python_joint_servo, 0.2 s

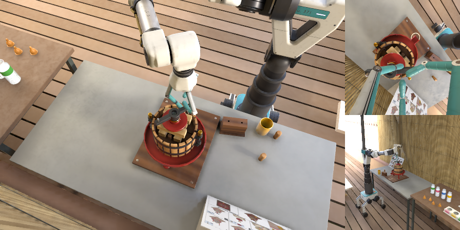R joints 132 69 -123 107 -77 91 109, 447 -336 321, 0 -1 -100, -25 97 -1, 10, tips 0 -2 201, 14 8 146, -14 8 146. Torso joints 346. Base. Camera 885 -205 1091, -45 -17 -88, -32 95 -2
arm.servo_j([2.302, 1.210, -2.144, 1.863, -1.342, 1.587, 1.901])
arm.gripper.move(0.010)
arm.move_thumb(0.000, -0.002, 0.201)
arm.move_index(0.014, 0.008, 0.146)
arm.move_middle(-0.014, 0.008, 0.146)
torso.move(0.346)
base.move(0.000, 0.000, 0.000)

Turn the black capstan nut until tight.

arm.servo_j([2.256, 1.082, -2.155, 1.751, -1.295, 1.524, 1.891])
arm.gripper.move(0.009)
arm.move_thumb(0.000, 0.001, 0.200)
arm.move_index(0.014, 0.008, 0.147)
